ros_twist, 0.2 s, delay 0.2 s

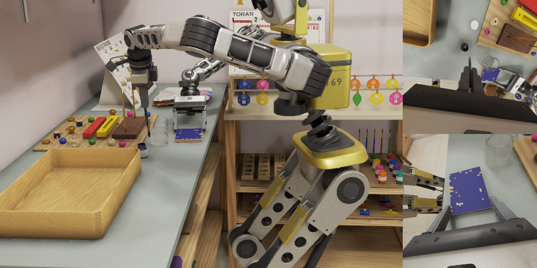R 300 -301 17, 13 73 -67, 98 -18 0, 89. L 456 -71 179, -4 -27 -96, -17 -95 27, 5. Base. Camera 506 1539 591, -13 -94 -31, -99 14 -4

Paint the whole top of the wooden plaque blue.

right_twist: {linear: {x: 0.000, y: 0.000, z: 0.000}, angular: {x: 0.00, y: 0.00, z: 0.00}}
right_gripper: {position: 0.079}
left_twist: {linear: {x: 0.021, y: 0.000, z: -0.050}, angular: {x: 0.05, y: -0.01, z: 0.00}}
left_gripper: {position: 0.000}
cmd_vel: {linear: {x: 0.000, y: 0.000}, angular: {z: 0.00}}
